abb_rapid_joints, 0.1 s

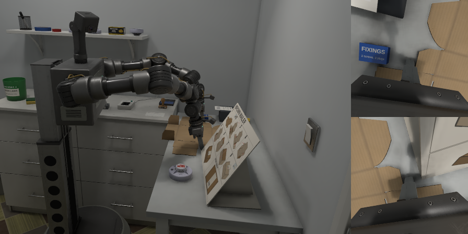R joints 105 12 -125 78 -58 5 -11, 660 -168 15, 26 -5 -96, -19 -98 0, 0. L joints 99 12 -124 56 -55 16 -50, 730 208 16, 26 -5 -96, -18 -98 0, 0. Torso joints 722. Base. Camera 415 -1417 628, 8 94 -34, 100 -7 4
T_ROB_R: MoveAbsJ [104.5,11.5,-125.4,78.2,-57.6,4.9,-10.9], vmax, fine, tool0;
T_ROB_R: g_MoveTo 0.0;
T_ROB_L: MoveAbsJ [99.4,12.2,-124.2,55.6,-54.5,15.7,-50.0], vmax, fine, tool0;
T_ROB_L: g_MoveTo 0.0;
Set_torso [722.1];
Set_base [0.0,0.0,0.0];

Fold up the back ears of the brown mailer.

T_ROB_R: MoveAbsJ [104.5,11.5,-125.4,78.2,-57.6,5.0,-10.9], vmax, fine, tool0;
T_ROB_R: g_MoveTo 0.4;
T_ROB_L: MoveAbsJ [99.4,12.2,-124.2,55.7,-54.5,15.7,-50.0], vmax, fine, tool0;
T_ROB_L: g_MoveTo 0.5;
